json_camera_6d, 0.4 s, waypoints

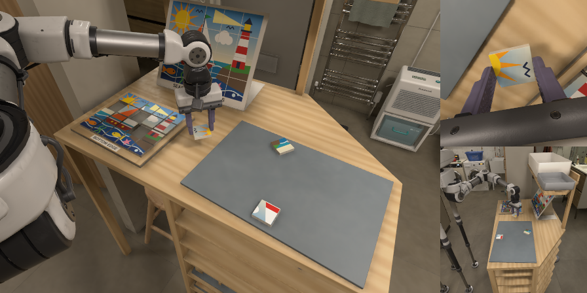R -53 -53 749, 1 73 69, -96 20 -20, 47. Base. Camera 539, -1 -72 -69
{"arm": {"position": [-0.053, -0.053, 0.749], "rotation": [0.278, 0.659, -0.699, -0.960, 0.198, -0.195], "gripper": 0.047}, "base": [0.000, 0.000, 0.000]}

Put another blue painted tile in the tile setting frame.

{"arm": {"position": [-0.185, -0.103, 0.804], "rotation": [0.575, 0.563, -0.593, -0.818, 0.406, -0.408], "gripper": 0.043}, "base": [0.000, 0.000, 0.000]}
